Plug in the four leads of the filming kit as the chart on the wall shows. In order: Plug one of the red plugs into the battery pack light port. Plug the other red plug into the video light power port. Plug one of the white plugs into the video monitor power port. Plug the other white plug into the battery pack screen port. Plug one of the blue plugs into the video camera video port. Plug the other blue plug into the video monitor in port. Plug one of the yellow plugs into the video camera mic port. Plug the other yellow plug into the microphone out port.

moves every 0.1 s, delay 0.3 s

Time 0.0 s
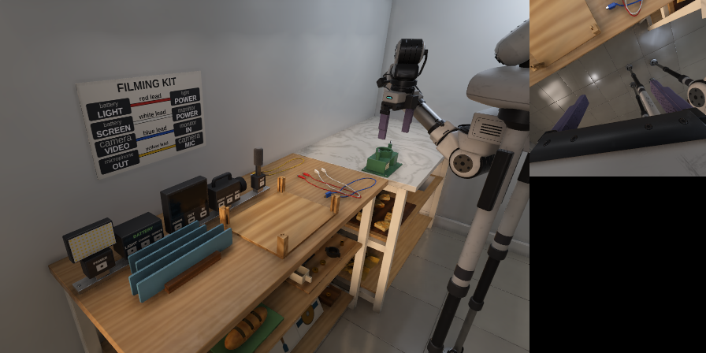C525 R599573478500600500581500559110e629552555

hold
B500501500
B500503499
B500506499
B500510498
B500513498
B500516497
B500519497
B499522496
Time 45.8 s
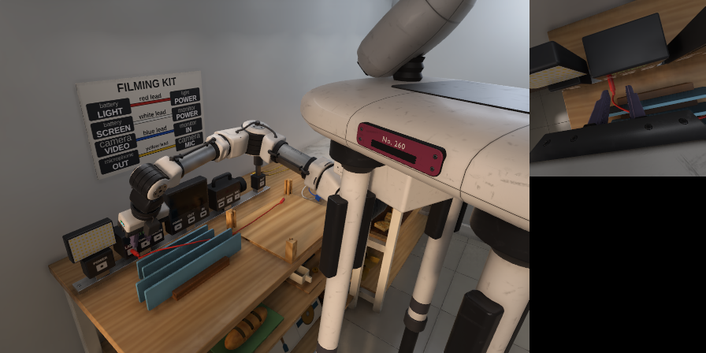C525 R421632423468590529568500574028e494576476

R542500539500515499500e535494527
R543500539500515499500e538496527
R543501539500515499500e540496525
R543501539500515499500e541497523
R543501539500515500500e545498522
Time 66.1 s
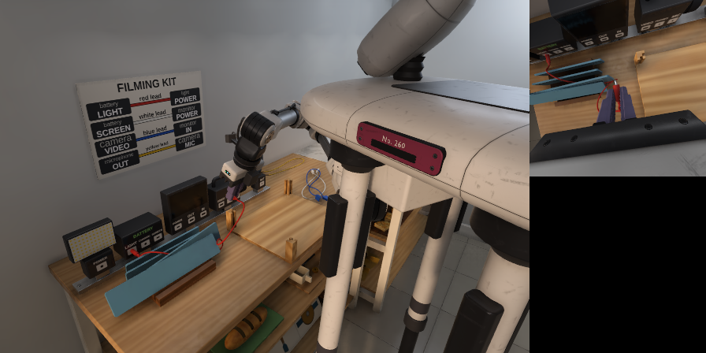C525 R479609442468591526564500577010e543566504

hold
hold
hold
hold
hold
hold
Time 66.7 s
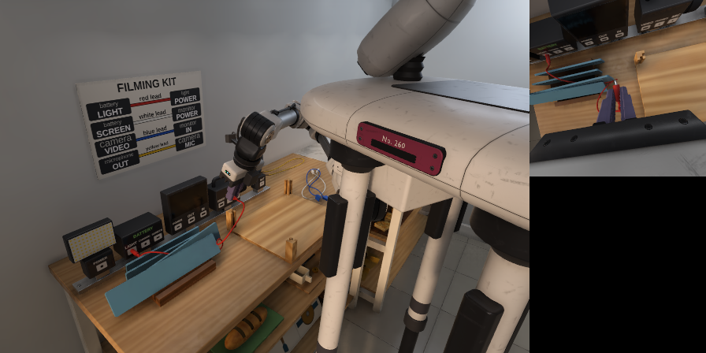C525 R479609442468591526564500577010e543566504

hold
hold
hold
hold
hold
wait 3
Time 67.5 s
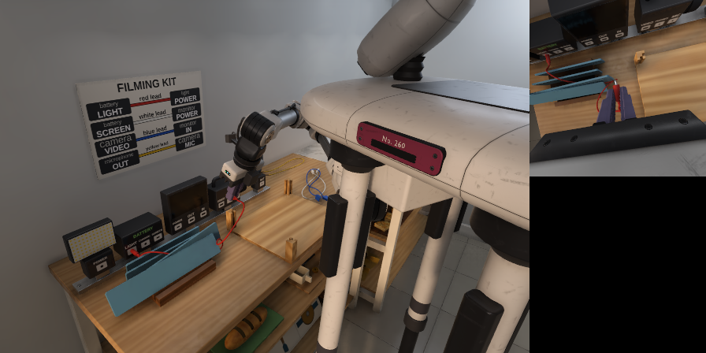C525 R479609442468591526564500577010e543566504

hold
hold
hold
hold
hold
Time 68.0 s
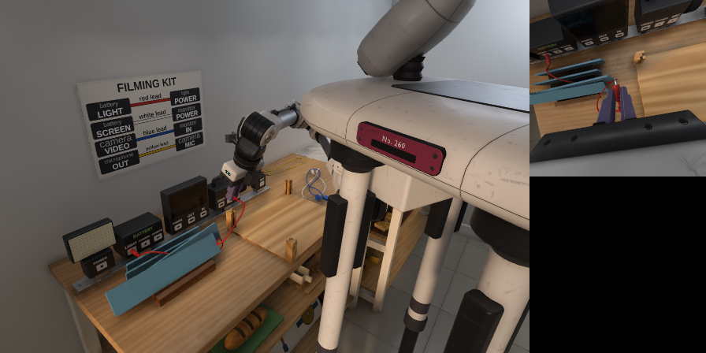C525 R479609442468591526564500577010e543566504

hold
hold
hold
hold
hold
hold
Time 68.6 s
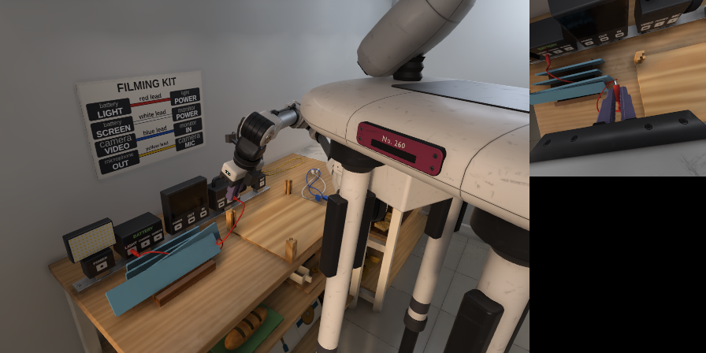C525 R479609442468591526564500577010e543566504

hold
hold
hold
hold
hold
hold
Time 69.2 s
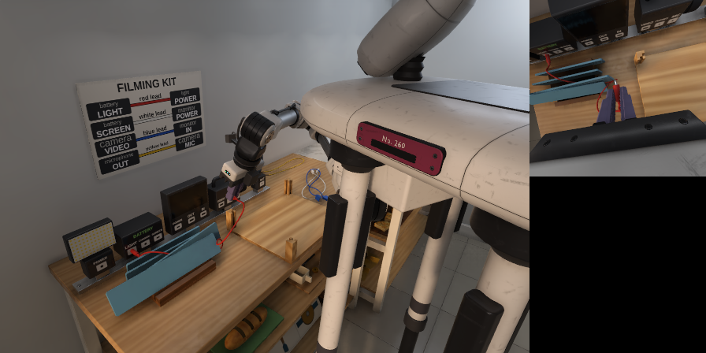C525 R479609442468591526564500577010e543566504

hold
hold
hold
hold
hold
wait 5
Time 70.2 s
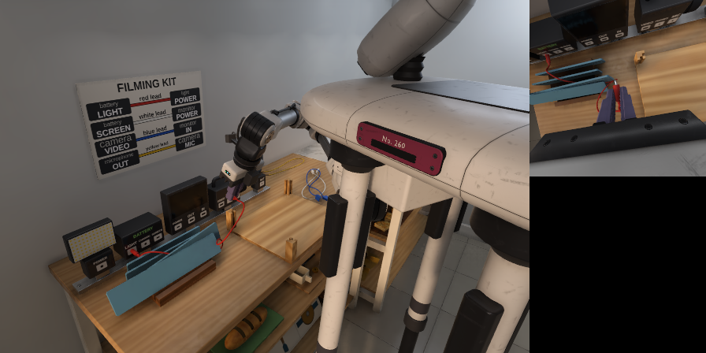C525 R479609442468591526564500577010e543566504

hold
hold
hold
hold
hold
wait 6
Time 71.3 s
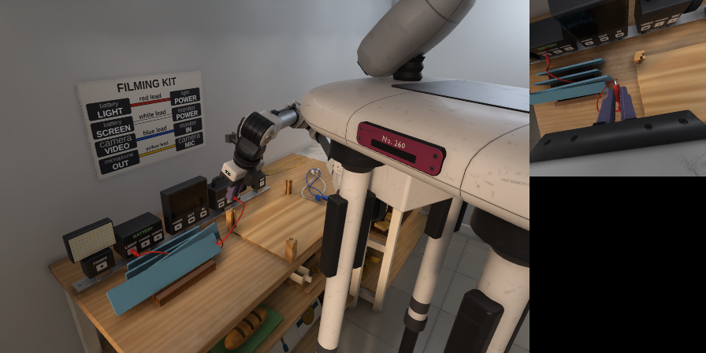C525 R479609442468591526564500577010e543566504

hold
hold
hold
hold
hold
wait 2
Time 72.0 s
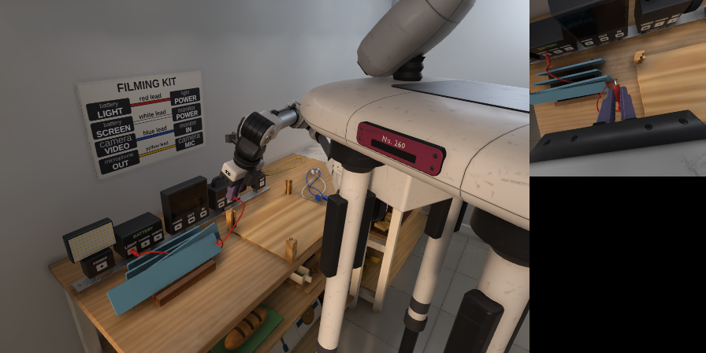C525 R479609442468591526564500577010e543566504

hold
hold
hold
hold
hold
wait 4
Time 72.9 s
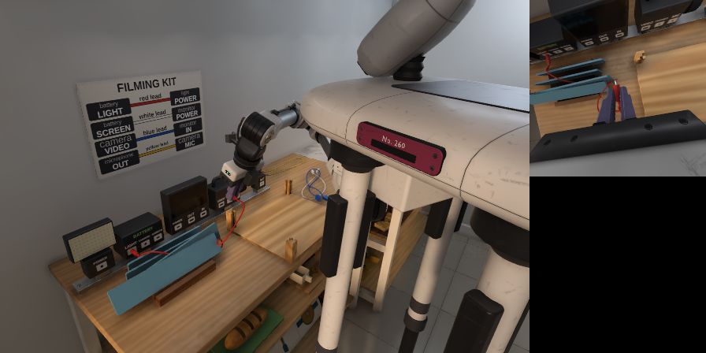C525 R479609442468591526564500577010e543566504

hold
hold
hold
hold
hold
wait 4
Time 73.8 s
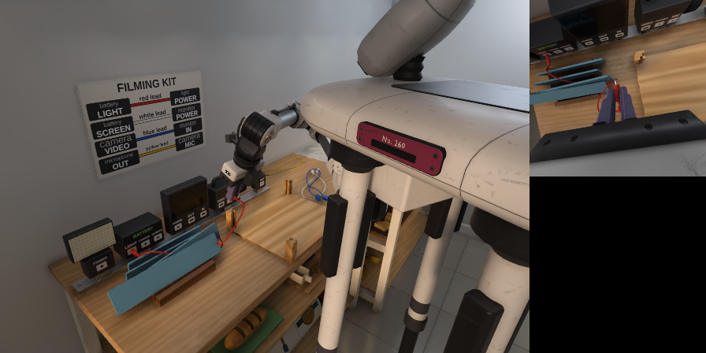C525 R479609442468591526564500577010e543566504

hold
hold
hold
hold
hold
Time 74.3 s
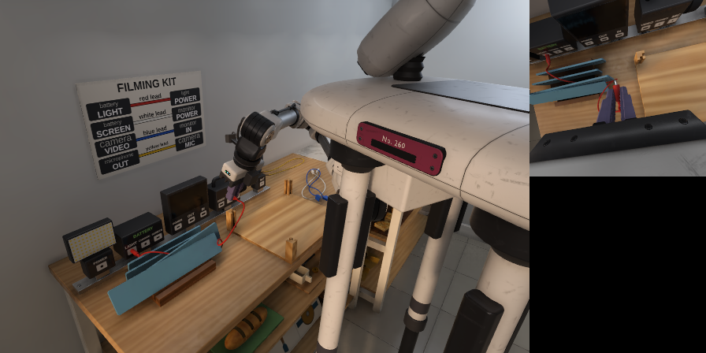C525 R479609442468591526564500577010e543566504

hold
hold
hold
hold
hold
hold
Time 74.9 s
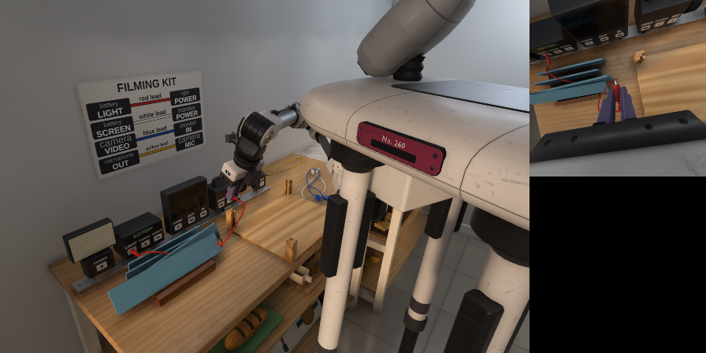C525 R479609442468591526564500577010e543566504

hold
hold
hold
hold
hold
hold
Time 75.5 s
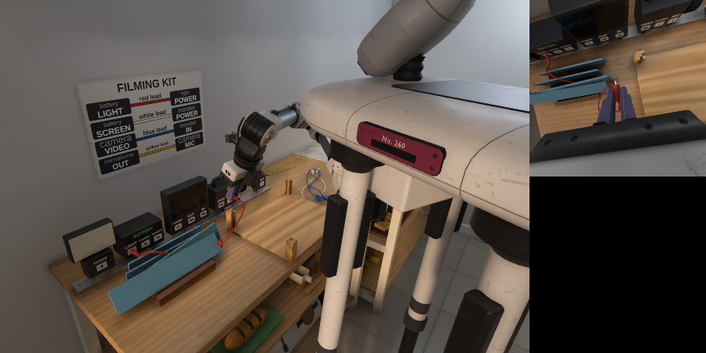C525 R479609442468591526564500577010e543566504

hold
hold
hold
hold
hold
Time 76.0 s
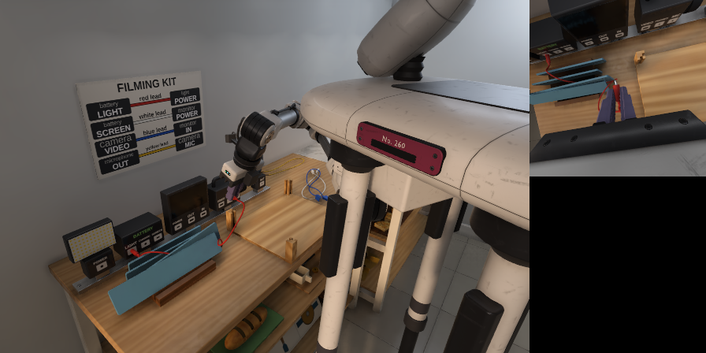C525 R479609442468591526564500577010e543566504

hold
R504504508500505500500e508499501
R508508517499510499500e517502505
R513512527497516499500e526507507
R516514534496520498500
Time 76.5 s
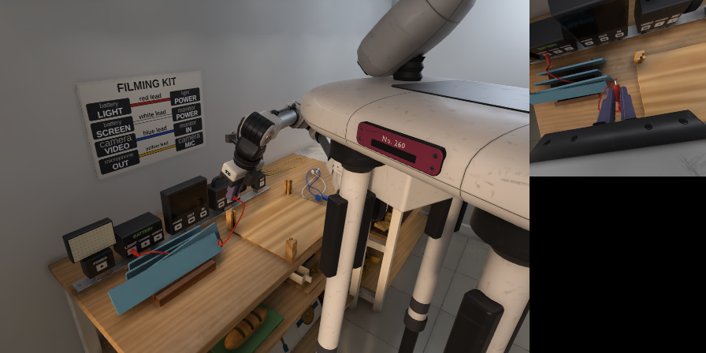C525 R479609442468591526564500577010e543566504

R519516538496523498500
R519517539496524498500
R519518539495524498500
R519518539495524497500e539501499
R519519538497523497500e539490495
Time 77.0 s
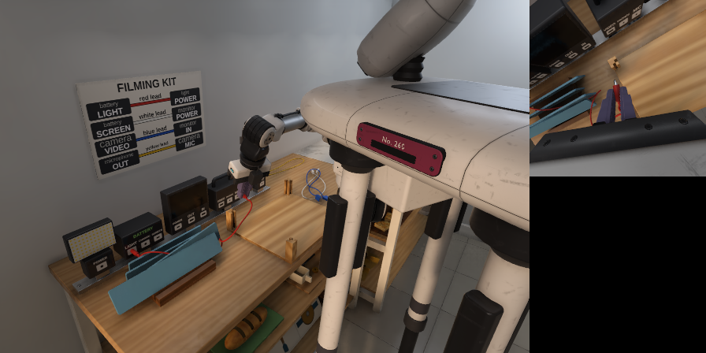C525 R487616458480594529585502552010e557570507

R518520536499523498500e531493495
R516522532500521499500e524503498
R515523529501519499500e518506499
R514523527502518499500
R513524526503518500500
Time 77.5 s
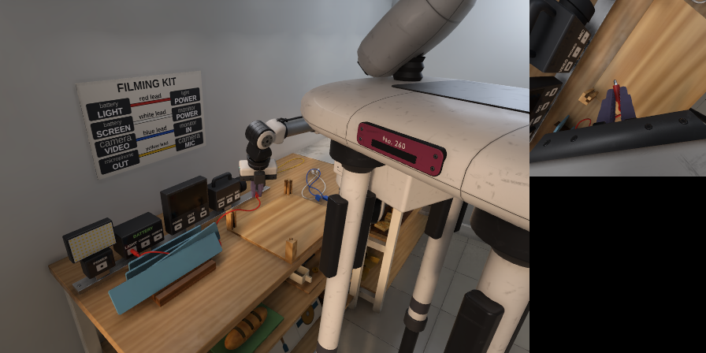C525 R497626478496596528599500512010e575571507

R512527525504517500500
R512527525505517499500
R512524524505516499500
R511520523504514499500
R509513520503511500500
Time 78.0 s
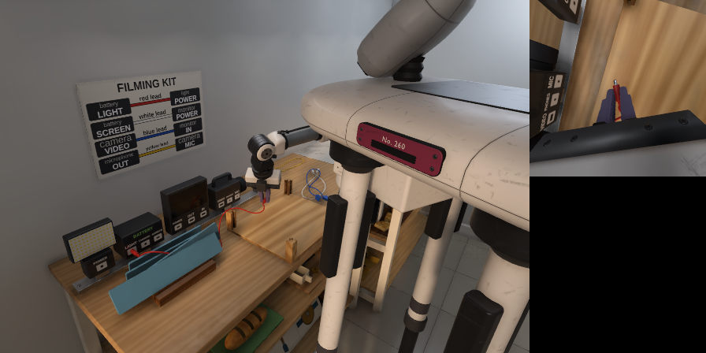C525 R504639492507594532598499480010e582575507

R507508517503508500500e504499499
R506505517503506499500
R506503517503505499500
R506502516502504499500
R505501515502504499500
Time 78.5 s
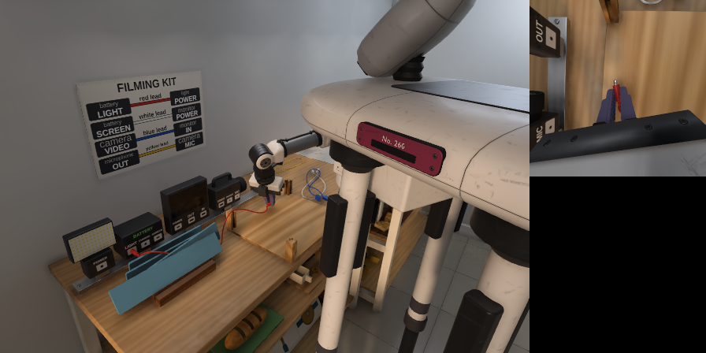C525 R508647502515592536592500460010e584577507

R503501509
R501501503
hold
hold
hold
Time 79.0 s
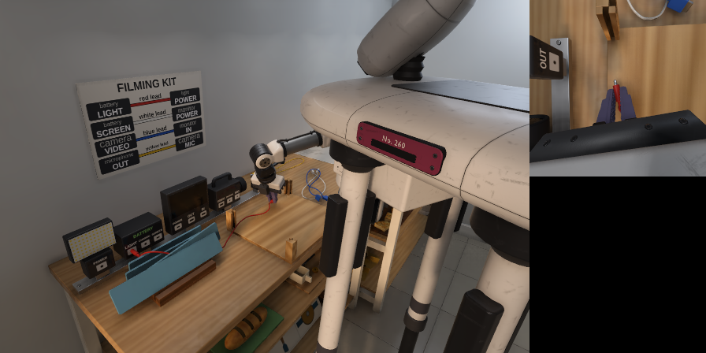C525 R511648509519591538589500454010e586577507

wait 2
R501500504
R502500507
R503500509
R503500508
R503500508
R503500509
R503499509
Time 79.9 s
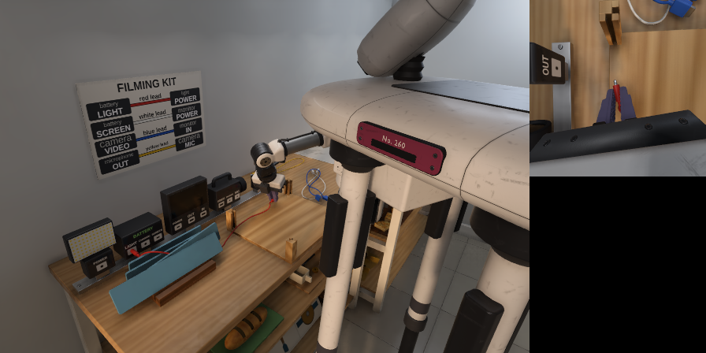C525 R512648512519591537589500454010e587577506

R503499508
R501500505
hold
R500500500
hold
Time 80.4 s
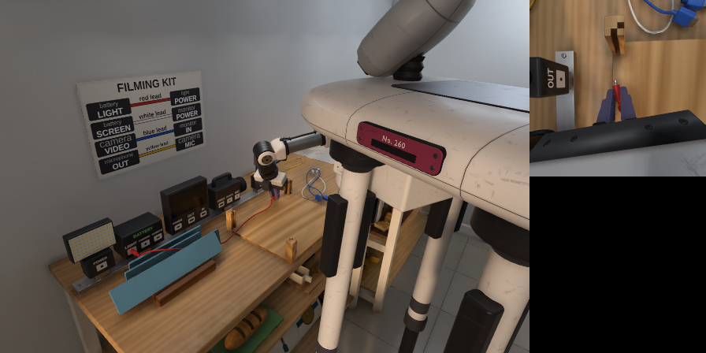C525 R513648516519591538589500454010e589578506

hold
hold
hold
hold
hold
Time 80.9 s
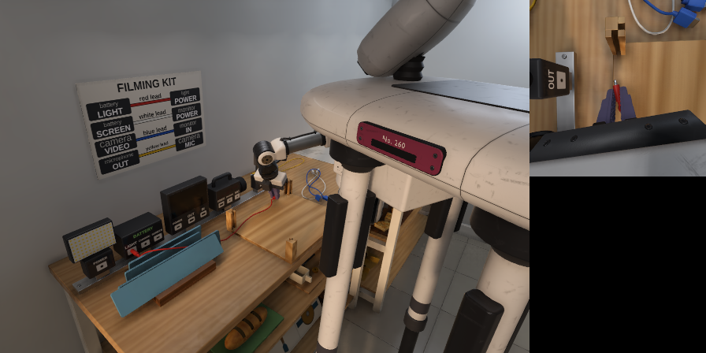C525 R513648516519591538589500454010e590578506

hold
hold
hold
hold
hold
